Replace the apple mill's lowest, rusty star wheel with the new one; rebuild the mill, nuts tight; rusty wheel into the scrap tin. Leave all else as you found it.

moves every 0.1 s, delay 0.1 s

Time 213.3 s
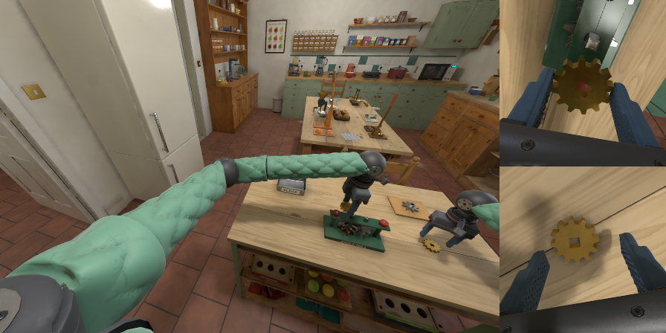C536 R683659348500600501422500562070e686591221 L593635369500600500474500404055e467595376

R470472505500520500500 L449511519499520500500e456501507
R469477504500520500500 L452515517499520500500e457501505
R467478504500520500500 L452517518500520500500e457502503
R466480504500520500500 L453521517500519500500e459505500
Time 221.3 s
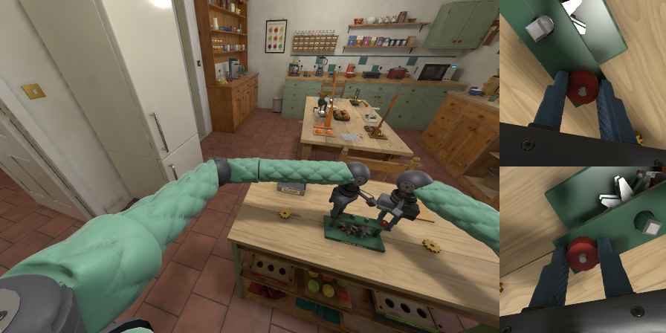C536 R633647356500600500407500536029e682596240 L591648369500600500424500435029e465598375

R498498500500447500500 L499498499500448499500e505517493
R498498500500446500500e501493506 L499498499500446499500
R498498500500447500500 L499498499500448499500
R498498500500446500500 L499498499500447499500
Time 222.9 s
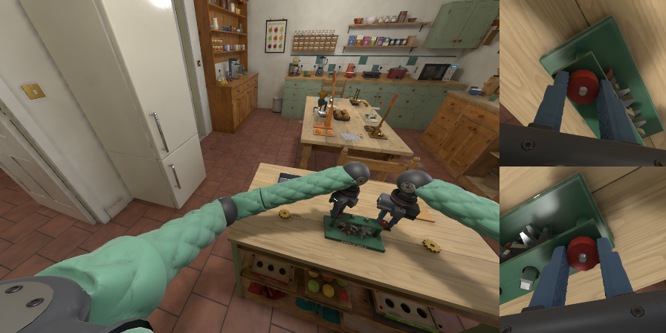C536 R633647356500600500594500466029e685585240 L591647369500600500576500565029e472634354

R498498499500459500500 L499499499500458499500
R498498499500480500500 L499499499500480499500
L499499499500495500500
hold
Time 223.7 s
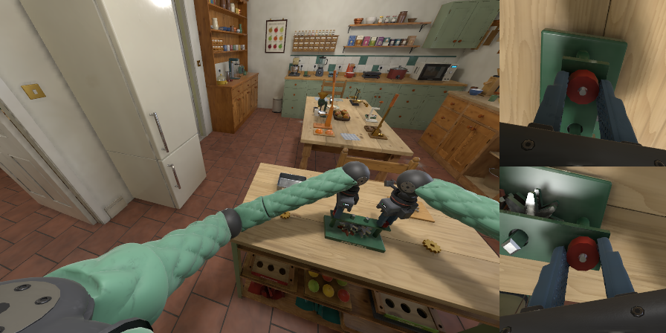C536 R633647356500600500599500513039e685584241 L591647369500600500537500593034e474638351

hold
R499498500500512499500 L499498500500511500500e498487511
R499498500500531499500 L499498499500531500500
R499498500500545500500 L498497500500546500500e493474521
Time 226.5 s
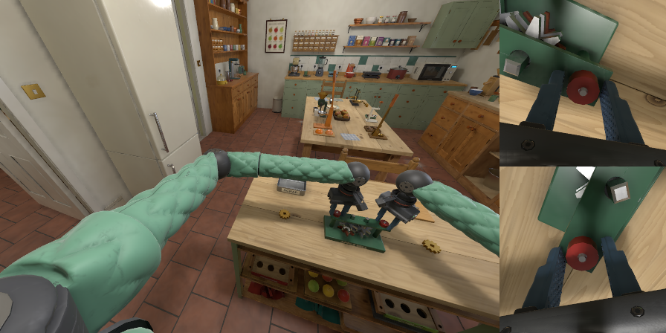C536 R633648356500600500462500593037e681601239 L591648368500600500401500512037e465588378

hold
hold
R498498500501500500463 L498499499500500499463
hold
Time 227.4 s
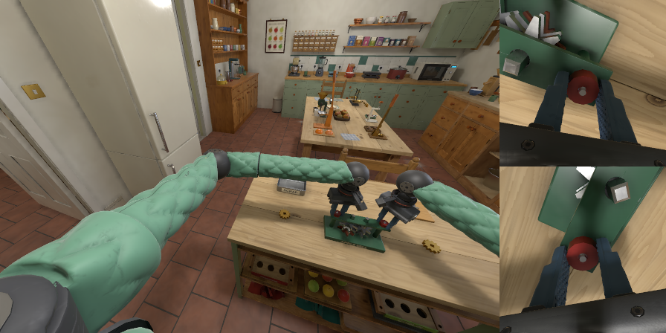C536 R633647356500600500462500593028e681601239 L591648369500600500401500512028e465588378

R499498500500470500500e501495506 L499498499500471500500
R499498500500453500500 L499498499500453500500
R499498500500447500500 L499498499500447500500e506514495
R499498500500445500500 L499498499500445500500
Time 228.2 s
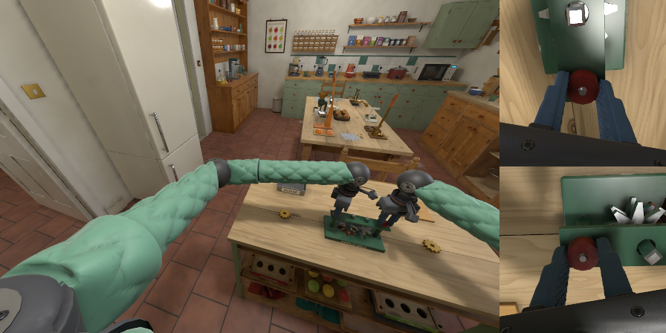C536 R633647356500600500401500490028e683594239 L591647369500600500461500408028e465599375

R498498500500444500500 L499498499500446500500
R498498500500445500500 L499498499500445499500
R498498500500446500500 L499498499500446499500e506519491
R498498500500446499500 L499498499500446500500
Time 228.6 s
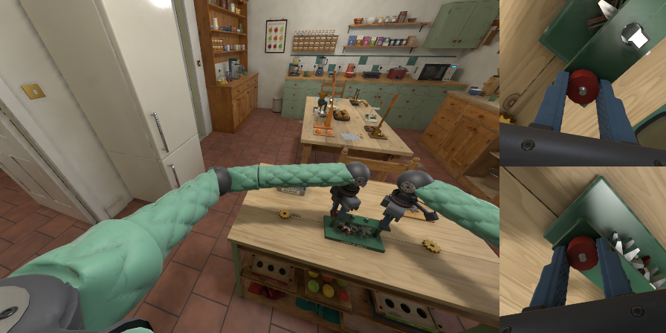C536 R633647356500600500440500420028e683591240 L591648369500600500541500409028e465607372

R498498500500446499500e500494507 L499498499500446500500
R498498500500445500500 L499498499500446499500
R498498500500445500500 L499498499500446499500
R498498500500445500500 L499498499500446499500e509521487
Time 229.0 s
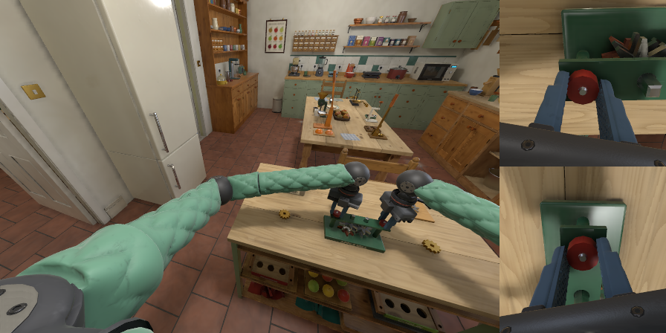C536 R633647356500600500516500401028e684589240 L591648369500600500594500466028e467617367

R498498500500445500500 L499498499500446499500
R498498499500445500500 L499498499500446499500
R498498499500446500500 L499498499500446499500e512523484
R498498499500445500500e500495506 L499498499500445499500
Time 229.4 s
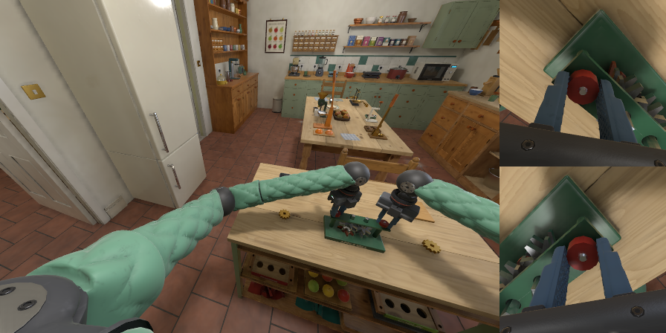C536 R633647356500600500582500443028e684587240 L591648369500600500590500544028e469626361

R498498499500445500500 L499498499500445499500
R498498499500454500500 L499498499500454499500
R498498499500474500500 L499498499500474499500
R498498499500492500500
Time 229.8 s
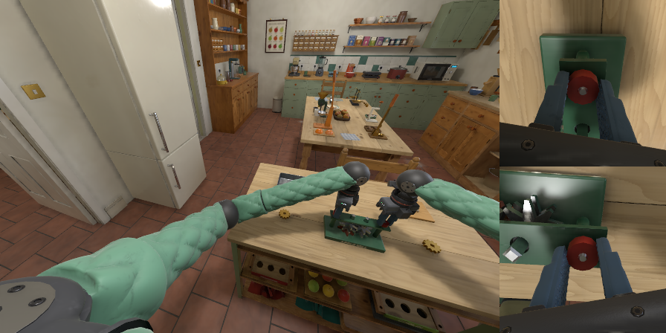C536 R633647356500600500599500511028e685584241 L591647368500600500539500592028e473634354

L499498499500499500500
hold
hold
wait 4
R498498499500500500510 L499498499500500500510
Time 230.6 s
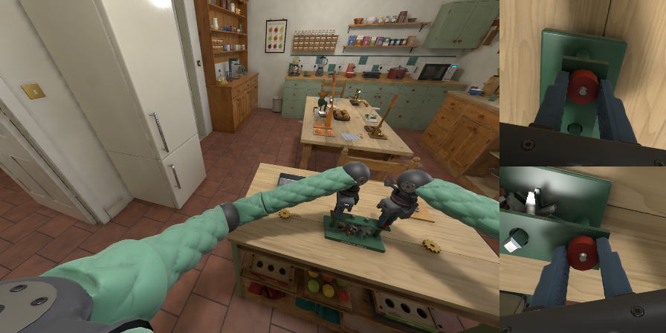C536 R633647356500600500599500514028e685584241 L591647369500600500537500593028e473635354

R498498499500500500509 L499498499500500500509
hold
L499498499
R499498500500509500500 L499498499500508499500
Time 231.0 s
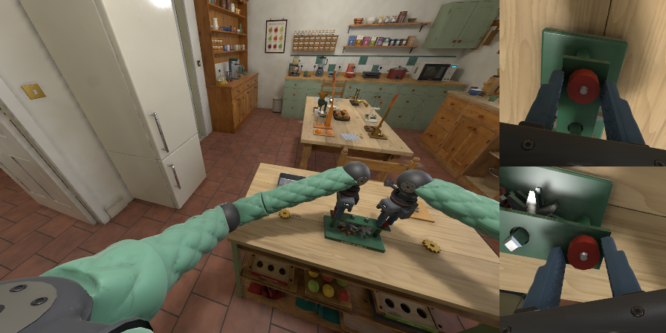C536 R633647356500600500599500514037e685584241 L591647369500600500537500593037e473635354

R499498500500528500500 L499498499500527499500e497484512
R499498500500544499500 L499499500500544500500
R499498500500550499500 L498498501500550500500
R498499499500552500500 L498498499500552500500
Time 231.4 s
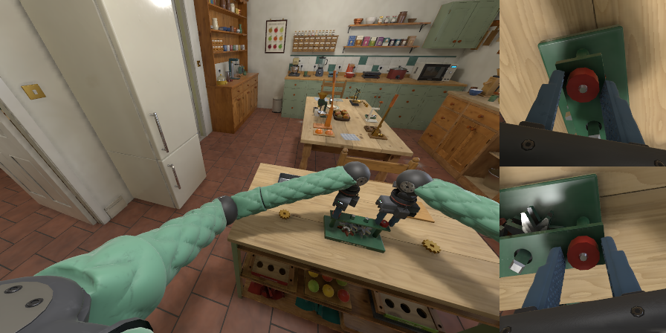C536 R633647356500600500587500451037e685586241 L591647369500600500586500552037e470627360

R499499499500551500500e498506503 L499498499500551500500e497476516
R499498499500550500500 L499498499500550500500
R499498499500551500500 L499498500500551500500
R499498499500550500500 L499498499499550500500
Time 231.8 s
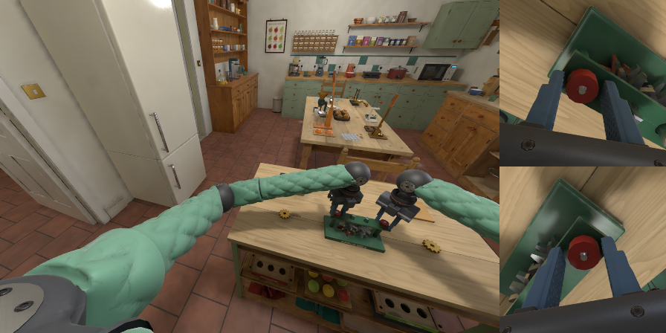C536 R633647356500600500538500407037e684588240 L591647368500600500599500487037e467617366

R499498499500550500500 L499498499499550500500e499478511
R499498499500552500500 L498498499500551500500
R499498499500552499500e498506503 L498498500500551499500
R499499499500552499500 L499498499500552500500
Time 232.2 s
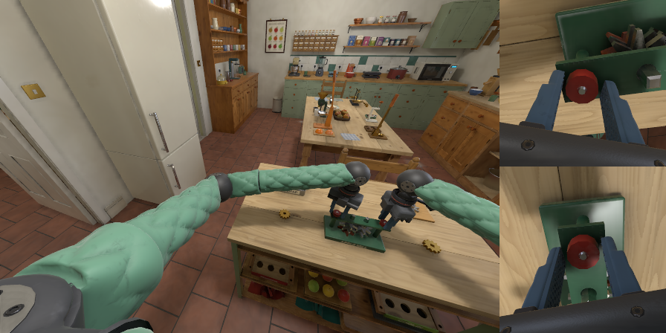C536 R633647356500600500463500407037e684590240 L591647368500600500564500423037e465608371

R499498500500550500500 L499498499500551500500
R498498499500551500500 L499498499500551500500
R498498499500551500500 L499499500500550500500
R498498500500551500500e497507504 L499498499500551500500e504483505
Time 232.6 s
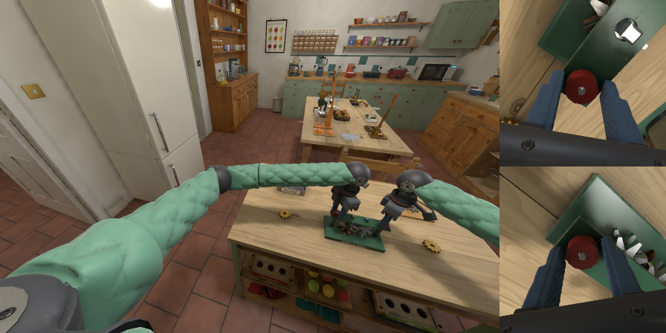C536 R633647356500600500409500458037e683594240 L591647368500600500493500400037e465601374

R499499500500550500500 L498498499500550500500
R499498499500551500500 L499498499500551500500
R499499499500551500500 L499499499500551500500
R499498499501551499500 L499498499500551500500
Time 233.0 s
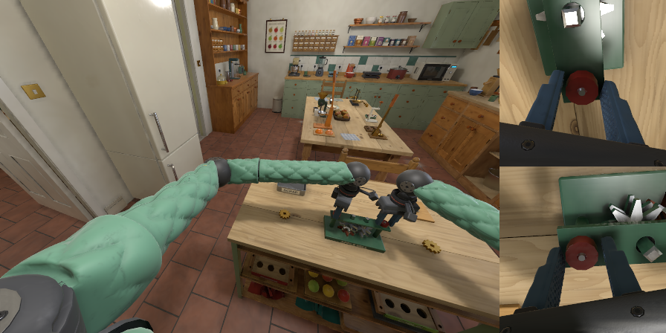C536 R633647356500600500405500531037e682596239 L591647368500600500426500432037e465595376

R499498499500551499500e496509504 L499498499500551500500e504486504
R498498499500542500500 L499498500500542499500
R499498500500524500500 L499497500500524499500
L498498499500507500500
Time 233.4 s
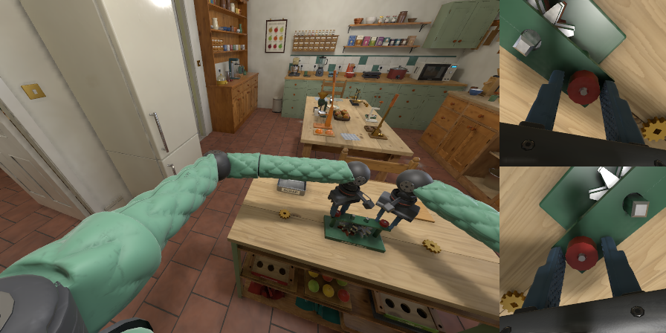C536 R633647356500600500438500579037e681599239 L591647368500600500401500485037e465589378

L499498499
hold
hold
R499498499501500500463 L499498499500500500463
hold
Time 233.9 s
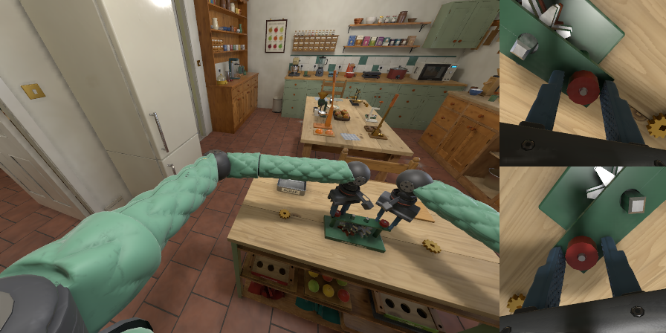C536 R633647356500600500439500579037e681598239 L591647368500600500401500485037e465589378

R499498499500500500500
hold
R498498500500498500500 L499498500500498499500
R498498500500483500500 L499498500500483500500
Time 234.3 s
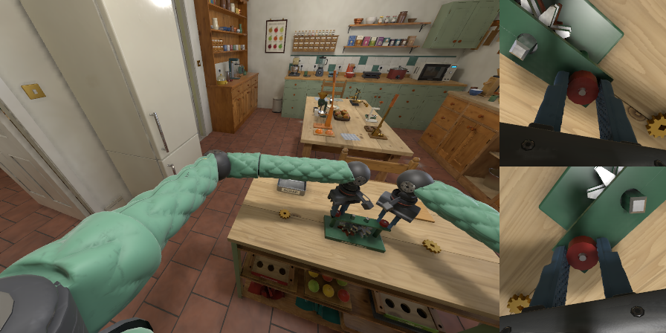C536 R633647356500600500439500579028e681598239 L591647368500600500401500485028e465589378

R498498500500463500500 L499498500500463500500
R498498500500451500500 L500498500500451500500
R498498500500449500500e501493506 L499498499500449500500e505514495
R498498500500448500500 L499498499500448500500
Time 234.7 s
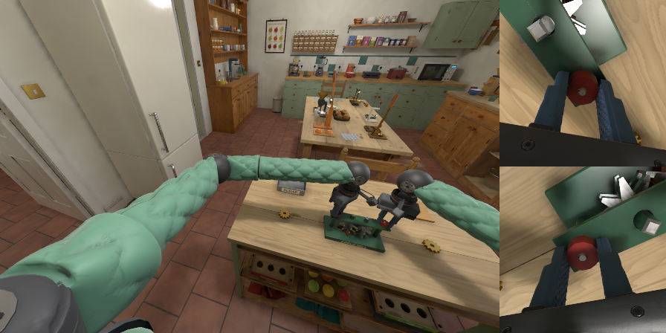C536 R633647356500600500404500527028e682596239 L591647369500600500429500429028e465594376

R498498500500448500500 L499498499500448500500
R498498500500450500500 L499498499500450500500
R498498500500449499500 L499498499500450500500
R498498500500449499500 L499498499500450500500e505515493
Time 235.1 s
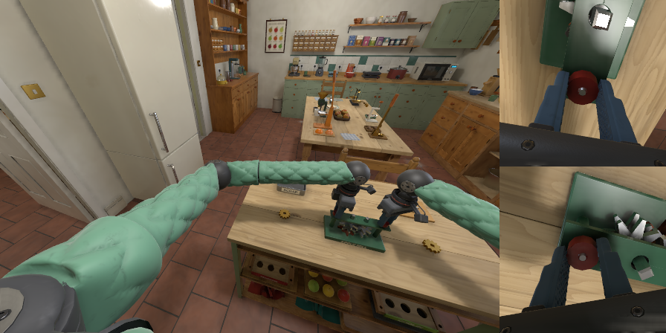C536 R633647356500600500408500461028e683593240 L591647369500600500489500401028e465601374

R498498500500449500500 L499498499500449500500
R498498500500450500500e500495506 L499498498500449500500
R498498500500449500500 L499498498500448500500
R498498500500449500500 L499498498500449500500
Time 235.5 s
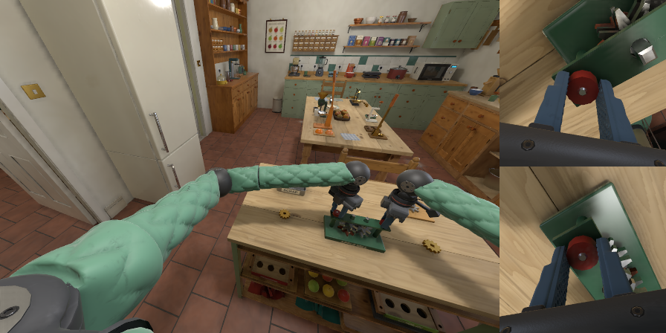C536 R633647356500600500460500408028e684590240 L591647369500600500561500421028e466609371

R498498500500449500500 L499498498500449500500
R498498500500450500500 L499498498500450500500e508519489
R498498500500449500500 L499498498500450500500
R498498500500448500500e500495506 L499498498500449499500
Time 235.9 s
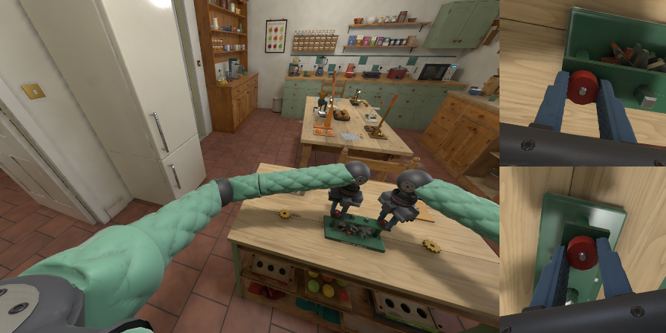C536 R633647356500600500535500406028e684588240 L591647369500600500599500485028e467617366

R498498500500450500500 L500498497500450499500
R498498500500449500500 L500498498500449500500e511521485
R498498500500450500500 L500498498500450499500
R498498500500449500500 L500498498500449499500
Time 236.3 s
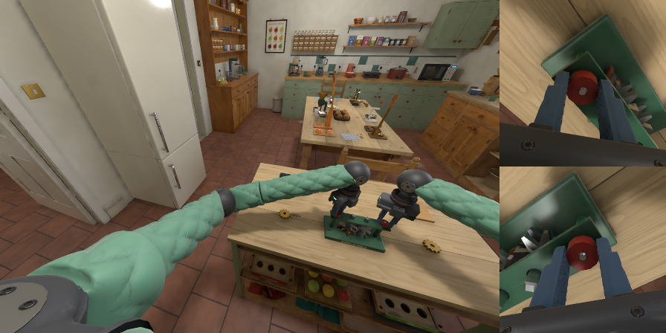C536 R633647356500600500590500456028e685585240 L591647369499600500583500556028e470626360

R498498500500449500500 L500498498500449499500e513522481
R498498500500466500500 L500498498500467499500
R498498500500487500500 L500498498500487499500
hold
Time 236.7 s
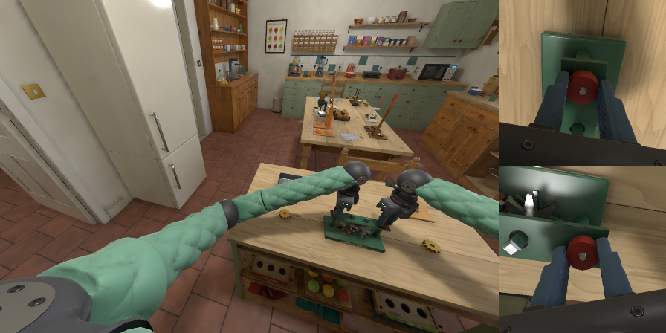C536 R633647356500600500599500513028e685584241 L591647369499600500537500593028e472633355

hold
R498498500500500500510 L500498498500501499510
R498498500500501500509 L501498498500501499509
hold
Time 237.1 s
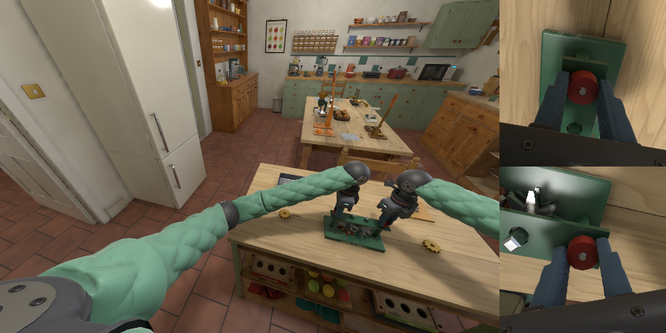C536 R633647356500600500599500514038e685584241 L591647369499600500536500593038e473633355

L499499499
R499498499500501500500 L498499499500502500500
R499498499500517500500 L498498499500517500500
R499498499500537500500e498504504 L499498500500537500500
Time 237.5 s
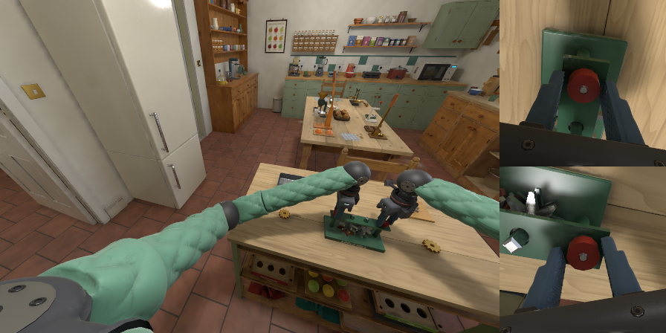C536 R633647356500600500600500504037e685585241 L591647368500600500546500589037e472632356

R498498500500548500500 L499498500500548499500
R498498500500551499500 L499498500500551499500e495475518
R499499499500551499500 L499498499500551500500
R499498499500552500500 L498498500500551500500
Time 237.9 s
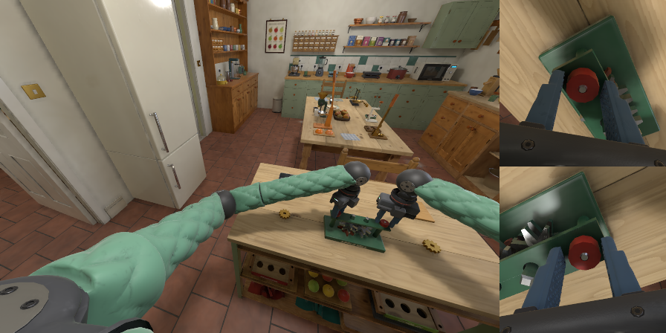C536 R633647356500600500577500436037e685587241 L591647369500600501593500535037e469622363

R499498499500552500500e498506503 L499498499499551500500
R499498499500551500500 L499498499500552500500
R499498499500550500500 L499498499500550500500e500478511
R499498499500550500500 L498499499500550500500
